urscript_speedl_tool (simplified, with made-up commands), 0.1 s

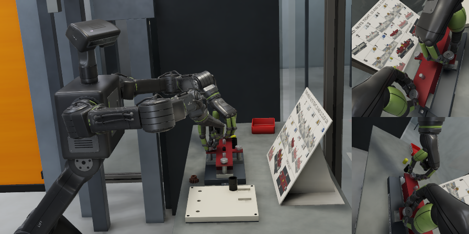R 78 613 1693, 0 100 0, 65 0 76, 16, tips 15 31 124, 24 62 126, 6 62 125, -9 40 61, -20 39 55. L 142 611 1814, 0 100 1, -73 -1 69, 16, tips 16 -31 124, 24 -64 125, 6 -61 124, -10 -40 62, -21 -40 56. Base. Camera 703, -2 28 96, 100 7 0

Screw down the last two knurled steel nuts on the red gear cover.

right: speedl(in_tool([0.000, 0.000, 0.000, 0.01, 0.04, 1.56]), a=5)
right: rq_move(253)
right: set_thumb([0.003, 0.025, -0.005])
right: set_index([0.000, -0.010, -0.005])
right: set_middle([0.000, -0.010, -0.004])
right: set_ring([0.001, 0.000, -0.013])
right: set_little([0.000, 0.000, 0.000])
left: speedl(in_tool([0.003, -0.001, 0.005, -0.01, 0.03, 1.58]), a=5)
left: rq_move(252)
left: set_thumb([0.000, 0.000, 0.000])
left: set_index([0.000, 0.000, 0.000])
left: set_middle([0.000, 0.000, 0.000])
left: set_ring([0.000, 0.000, -0.011])
left: set_little([0.000, 0.000, 0.000])
set_base([0.000, 0.000, 0.00])
